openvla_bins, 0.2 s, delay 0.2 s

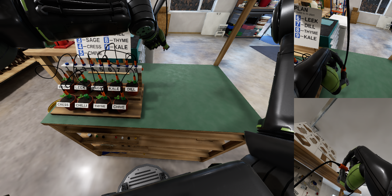R 147 -532 76, 30 -71 64, 0 -67 -74, 1, tips 18 35 106, 19 57 107, 6 45 63, -10 43 56, -22 42 51. L 79 -225 431, 65 28 71, 37 71 -61, 2, tips 18 -34 106, 19 -57 108, 6 -44 71, -10 -40 63, -21 -40 57. Base. Camera 493, 0 -67 -74

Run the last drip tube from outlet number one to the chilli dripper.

128 128 128 128 128 128 0 128 128 128 128 128 128 128 128 128 128 128 128 128 128 128 128 128 128 128 128 128 0 128 129 129 128 127 128 128 128 126 128 128 126 127 128 127 128 128 128
